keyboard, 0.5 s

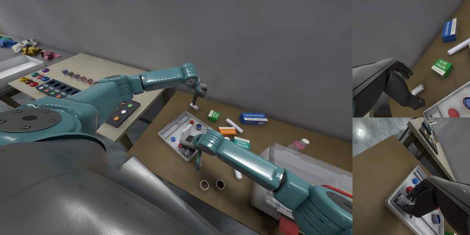R 63 563 259, 16 99 5, -73 8 68, 14, tips 15 32 124, 21 59 126, 4 61 125. L 129 456 514, -1 100 -1, -65 -1 -76, 70, tips 15 -4 124, 21 -89 125, 4 -89 125. Base. Camera 594, 0 77 64, 100 0 0

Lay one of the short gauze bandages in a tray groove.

R> z13 thumb 0 -6 0 index 0 9 0 middle 0 7 0
